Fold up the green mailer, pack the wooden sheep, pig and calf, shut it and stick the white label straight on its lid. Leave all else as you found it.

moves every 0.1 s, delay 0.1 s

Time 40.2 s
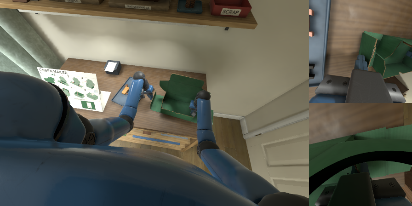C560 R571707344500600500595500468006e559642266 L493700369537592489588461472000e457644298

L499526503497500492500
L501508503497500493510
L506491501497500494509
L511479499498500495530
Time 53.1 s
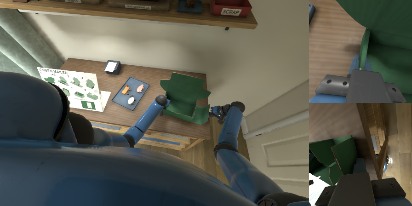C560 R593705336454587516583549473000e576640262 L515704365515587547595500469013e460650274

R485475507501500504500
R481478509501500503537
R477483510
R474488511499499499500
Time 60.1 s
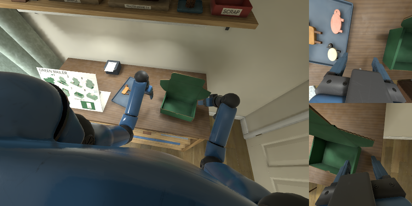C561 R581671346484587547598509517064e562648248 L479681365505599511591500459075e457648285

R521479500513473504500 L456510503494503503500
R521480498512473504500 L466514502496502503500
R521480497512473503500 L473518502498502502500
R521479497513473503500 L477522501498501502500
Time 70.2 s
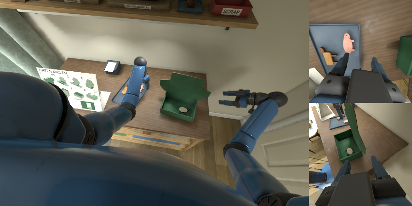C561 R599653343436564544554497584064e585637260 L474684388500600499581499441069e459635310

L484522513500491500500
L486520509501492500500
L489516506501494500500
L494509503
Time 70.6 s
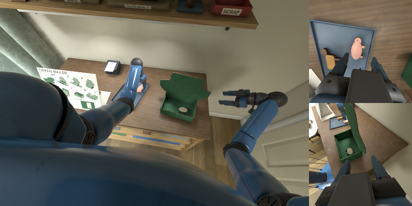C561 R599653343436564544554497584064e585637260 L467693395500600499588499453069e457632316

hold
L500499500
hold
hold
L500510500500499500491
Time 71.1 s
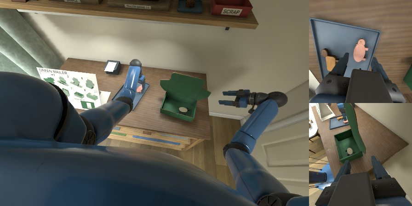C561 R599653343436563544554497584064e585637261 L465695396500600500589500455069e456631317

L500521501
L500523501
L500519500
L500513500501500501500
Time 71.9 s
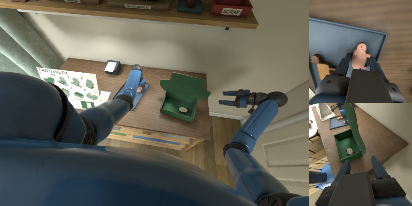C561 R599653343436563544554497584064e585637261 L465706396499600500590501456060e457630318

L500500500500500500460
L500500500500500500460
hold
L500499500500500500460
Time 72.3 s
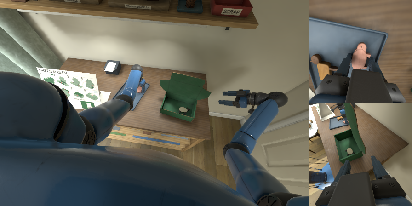C561 R599653343436564544554497584064e585637260 L465706396499600500590501456047e457630318

L500499500500500500460
hold
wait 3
L502485498
L505470496500502500500
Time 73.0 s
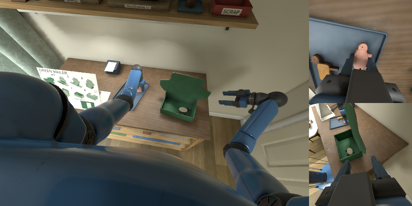C561 R599653343436564544554497584064e585637260 L465706396499600500590501456040e457629319

L511461492500507500500
L518458486500511500500
L522462477500514500500
L522468468500517500500
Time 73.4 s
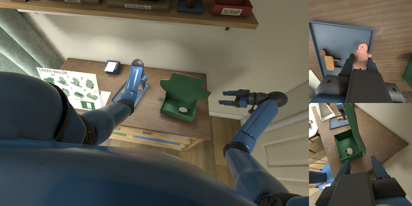C561 R599653343436564544554497584064e585637260 L471689392500600501584501446040e459635311

L520480460501519499500
L519491455502519499500
L523498454502521500500
L529500457502523500500
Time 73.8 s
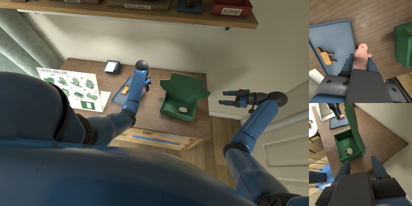C561 R599653343436563544554497584064e585637260 L479681377501600504569502427040e460642299

L536500465501526500500
L543500474500528500500
L548501482498528501500
L550501488498528502500
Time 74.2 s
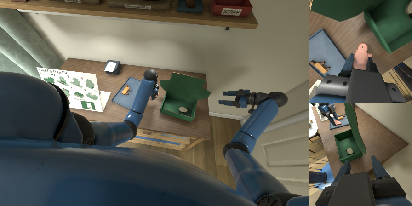C561 R599653343436564544554497584064e585637261 L497681361502600505531504405040e465646289

L550500491498528501500
L550501491498527501500
L548507492498526501500
L542516493499523501500
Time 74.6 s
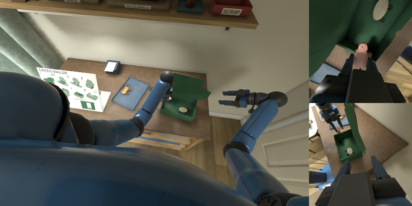C561 R599653343436564544554497584064e585637260 L516682357500600502494502400040e473643292

L525531496500515500500
L509543499500507499500
L500542500500502499500
L498534500
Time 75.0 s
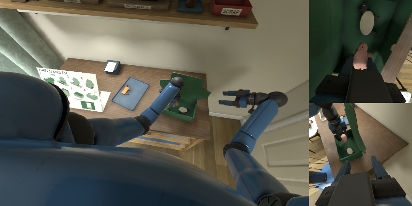C561 R599653343436563544554497584064e585637261 L529694355499600500470500405040e478640293

L498525500500500500500
L499516500
L500508500
hold
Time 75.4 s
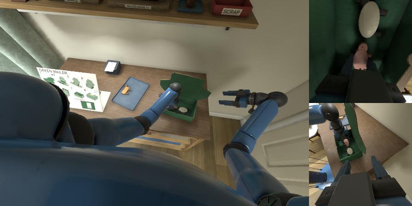C561 R599653343436564544554497584064e585637260 L529706355499600500469500405040e478640293

L499500500
hold
hold
hold
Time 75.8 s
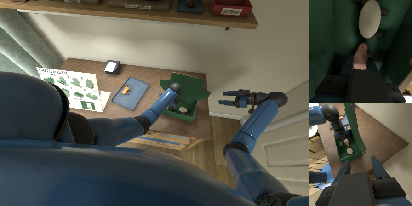C561 R599653343436564544554497584064e585637260 L528707355500600500470500405040e478640293

L500499500500500500520
hold
hold
hold
hold
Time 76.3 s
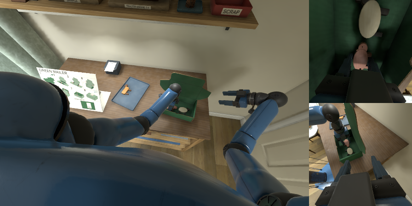C561 R599653343436563544554497584064e585637260 L528707355500600500470500405055e478640293

hold
L500490499
L500472500500499500500
L499457500500498500500
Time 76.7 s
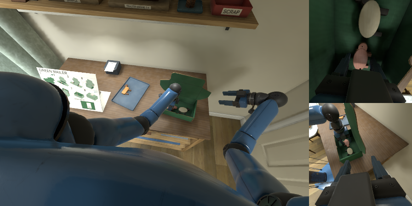C561 R599653343436564544554497584064e585637260 L528705355500600500470500405060e478640293

L498449500500498500500
L487454503500494500520
L469469509501486499500
L455485513501480499500
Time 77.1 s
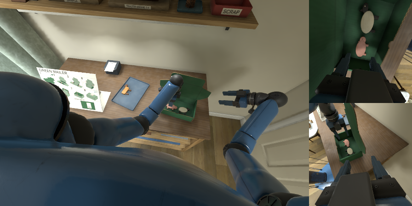C561 R599653343436563544554497584064e585637261 L526685356500600501475501403060e477641294

L448495514500478500500
L446499515500478500500
L446500515501478500500
L446500516501478500500
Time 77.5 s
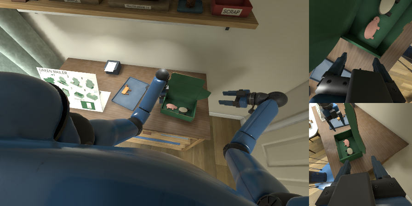C561 R599653343436563544554497584064e585637260 L502681362501600502510502401080e466644292

L447500517500478500500
L448500519500478500500
L448500520500478500500
L448500521499477500500
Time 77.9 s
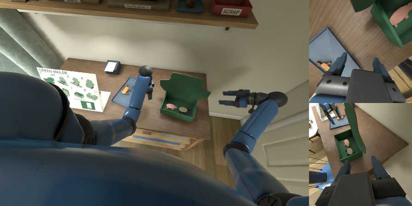C561 R599653343436563544554497584064e585637261 L481681369501600503539502408080e460645294

L449499521499477501500
L450501521499478501500
L451503522499479501500
L456507519499481501500
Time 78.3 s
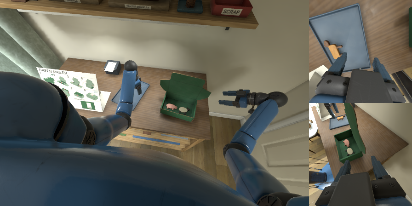C561 R599653343436563544554497584064e585637260 L459682378500600501568501427080e453642300

L465512514500484500500
L472517511500486500500
L477521509500488501500
L481522507500491501500
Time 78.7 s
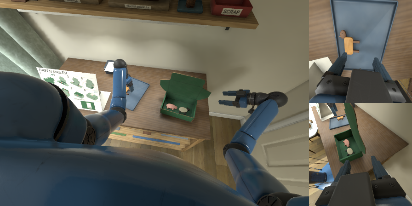C561 R599653343436564544554497584064e585637260 L442687385500600500585500447080e447639306

L485519505501493500500
L490512504501495500500
hold
hold
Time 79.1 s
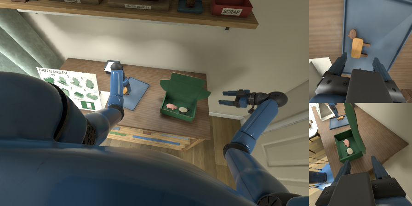C561 R599653343436564544554497584064e585637260 L435695387500600500590500457080e445637308

hold
hold
hold
hold
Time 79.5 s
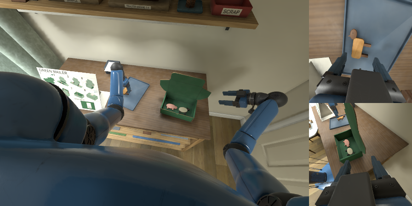C561 R599653343436563544554497584064e585637260 L435695388500600500590500457080e445637308

L500511500500499500492
L499522500
L500524500
L500519501
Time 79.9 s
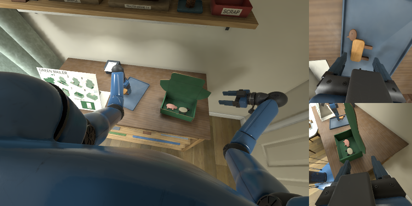C561 R599653343436564544554497584064e585637261 L435701388500600500591500458078e445637308

L500513500
L500506500
L500502500
hold
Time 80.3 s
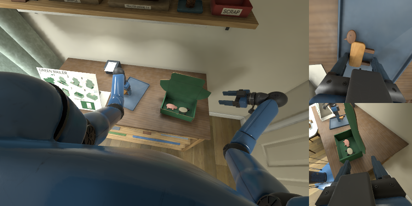C561 R599653343436564544554497584064e585637260 L435706388500600500591500458072e444637309

hold
L500499499500499500460
L500500499500499500460
L500500500500500500460
L500500500500500500460
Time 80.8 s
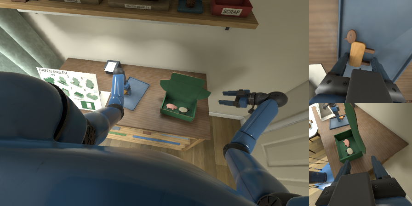C561 R599653343436564544554497584064e585637260 L435707388500600500591500459061e444637309

L500499500500500500490
L500499500500500500490
L500499500500500500490
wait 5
L502485499500501500500
L506470498500503500500
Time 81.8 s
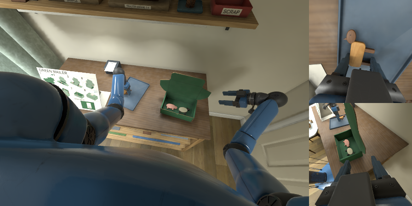C561 R599653343436564544554497584064e585637260 L435706388500600500591500459060e445637309

L514460495500508500500
L522457490500512500500
L531461486500514500500
L538470483500516500500
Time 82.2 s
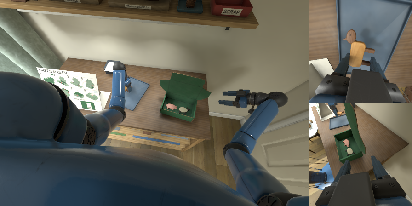C561 R599653343436564544554497584064e585637260 L441690386500600501586501449060e447639306

L543481479500518500500
L546492476500519499500
L546498475501518499500
L546499475501518499500
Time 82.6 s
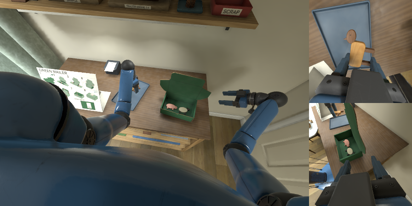C561 R599653343436564544554497584064e585637260 L459681377500600501570501428060e453643299

L547500475500518500500
L548500476500518500500
L549500479501518500500
L550500481500519499500
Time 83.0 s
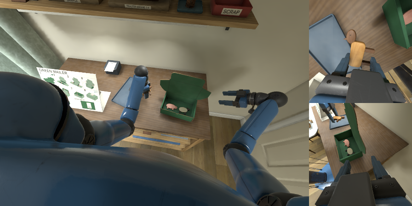C561 R599653343436564544554497584064e585637261 L480681366500600502548502412060e459646291

L551500484500519499500
L551500487500518500500
L551499488499518500500
L551499489499519500500
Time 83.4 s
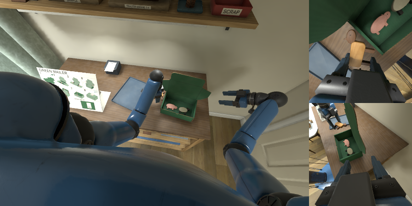C561 R599653343436564544554497584064e585637261 L502681359501600503521503402060e466645290

L552499490499519500500
L552500490499519500500
L552501489499519500500
L549505490499518500500
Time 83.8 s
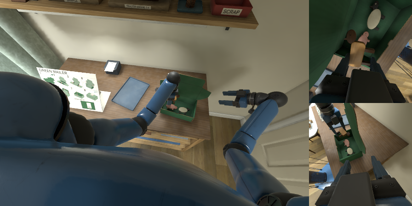C561 R599653343436564544554497584064e585637260 L525681355500600501492501400060e477641293

L535521493500513500500
L520537495500509500500
L508540498500505499500
L501534500500502499500
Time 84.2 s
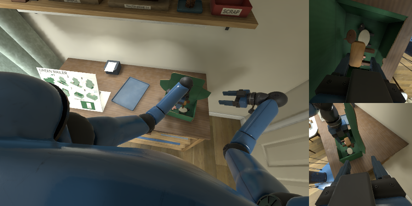C561 R599653343436563544554497584064e585637261 L541690352499600500471500404060e485637295

L498526500
L499517500
L500508500
hold
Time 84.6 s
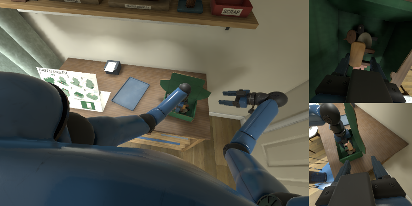C561 R599653343436564544554497584064e585637260 L542703351500600500469500405060e486636295

hold
L499500500
L499500500500500500512
hold
hold
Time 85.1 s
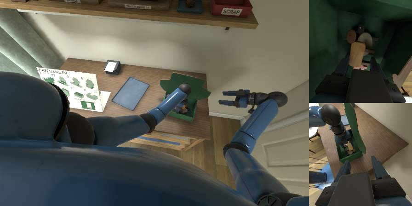C561 R599653343436564544554497584064e585637260 L542703351500600500469500405060e486636295

hold
hold
hold
L500497500
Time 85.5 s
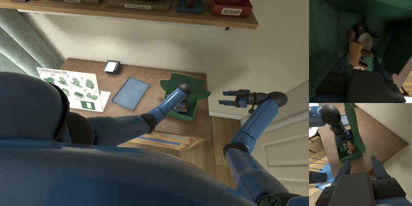C561 R599653343436563544554497584064e585637260 L542703352500600500469500405072e486636295

R499501501 L500483499
R498503502 L499467499500500499500
R497504502 L497457498500500498500
R496505502 L493454499499499497492
